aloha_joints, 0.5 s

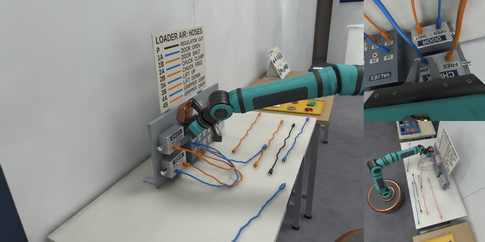R joints -34 8 94 -24 38 34, 774 410 174, 68 16 -72, -23 97 0, 23. Camera 63 1135 650, 66 -66 -36, -73 -68 -8
[-0.588, 0.137, 1.636, -0.411, 0.667, 0.592, 0.21]

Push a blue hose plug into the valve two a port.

[-0.601, 0.107, 1.640, -0.439, 0.702, 0.635, 0.22]
